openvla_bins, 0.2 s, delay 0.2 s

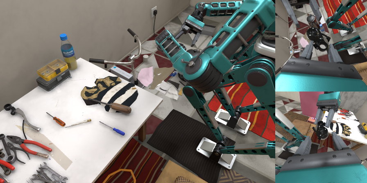R 243 -258 1065, -44 84 -31, -88 -48 -5, 70. L 192 -179 1010, 42 10 90, 48 82 -31, 50. Camera 771, -1 -69 -72

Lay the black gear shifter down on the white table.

143 113 135 127 128 128 255 119 136 121 131 124 152 113
